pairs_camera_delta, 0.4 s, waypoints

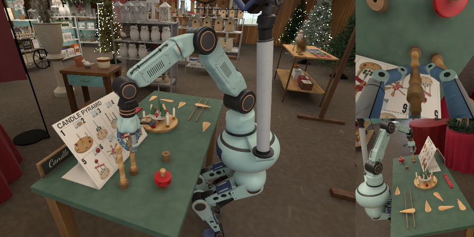R -188 116 806, -3 88 48, -51 40 -76, 14, tips 0 -15 147, 14 8 147, -13 7 147. Base. Camera 624, 2 -88 -47

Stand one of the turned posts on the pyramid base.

position x=+0 y=+0 z=+0 grip=+15 thumb thumb_x=+0 thumb_y=+31 thumb_z=-22 index index_x=-36 index_y=-20 index_z=-33 middle middle_x=+36 middle_y=-20 middle_z=-33 | base forward=+0 left=+0 turn_left=+0.0
